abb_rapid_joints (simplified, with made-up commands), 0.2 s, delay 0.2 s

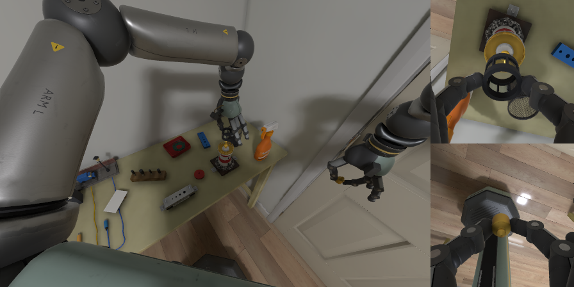R joints -25 130 27 124 -65 27 -100, 434 -341 233, 0 0 -100, -37 -93 0, 13, tips 0 -17 144, 23 78 146, 0 13 145, -23 77 145. L joints 123 7 -121 79 -71 37 37, 587 43 250, -1 0 -100, 54 84 0, 37, tips 0 28 145, 23 -83 143, 0 -26 147, -23 -84 143. Torso joints 802. Base. Head 10 46. Camera 135 11 640, 68 12 -72, 17 -98 0
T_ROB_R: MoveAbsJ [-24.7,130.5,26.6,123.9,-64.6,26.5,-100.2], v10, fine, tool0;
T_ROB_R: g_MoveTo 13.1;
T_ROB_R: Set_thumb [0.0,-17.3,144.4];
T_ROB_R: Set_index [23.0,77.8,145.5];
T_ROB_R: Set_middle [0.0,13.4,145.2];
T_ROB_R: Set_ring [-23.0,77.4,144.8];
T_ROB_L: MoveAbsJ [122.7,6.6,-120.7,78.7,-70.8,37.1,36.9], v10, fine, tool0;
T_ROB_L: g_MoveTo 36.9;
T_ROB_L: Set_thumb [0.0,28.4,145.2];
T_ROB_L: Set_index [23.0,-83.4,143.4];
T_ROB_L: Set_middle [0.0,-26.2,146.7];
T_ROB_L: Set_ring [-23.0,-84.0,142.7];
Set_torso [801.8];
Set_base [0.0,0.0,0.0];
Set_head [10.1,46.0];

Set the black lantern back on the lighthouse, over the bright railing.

T_ROB_R: MoveAbsJ [-24.6,130.4,26.6,124.0,-64.7,26.6,-100.2], v10, fine, tool0;
T_ROB_R: g_MoveTo 0.0;
T_ROB_R: Set_thumb [0.0,-2.0,138.2];
T_ROB_R: Set_index [23.0,78.4,144.7];
T_ROB_R: Set_middle [0.0,-9.8,134.0];
T_ROB_R: Set_ring [-23.0,77.4,144.7];
T_ROB_L: MoveAbsJ [121.7,5.9,-121.2,77.2,-70.4,36.4,36.9], v30, fine, tool0;
T_ROB_L: g_MoveTo 22.3;
T_ROB_L: Set_thumb [0.0,18.7,143.1];
T_ROB_L: Set_index [23.0,-88.3,139.9];
T_ROB_L: Set_middle [0.0,-11.3,142.8];
T_ROB_L: Set_ring [-23.0,-82.0,143.7];
Set_base [-0.1,0.1,0.0];
Set_head [10.0,46.0];
